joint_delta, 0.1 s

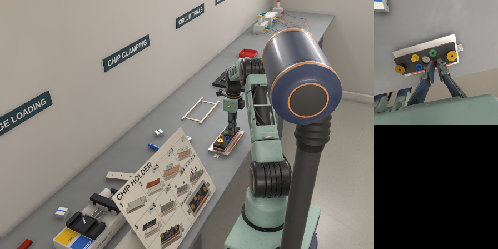R joints 59 51 3 72 -3 57 -56, 359 -516 66, 0 -1 -100, 1 -100 1, 11. Torso joints 389. Base. Camera -165 788 1011, 43 -72 -55, -87 -49 -4

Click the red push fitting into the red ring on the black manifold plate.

R500517500495500493500489 T499 B500500500
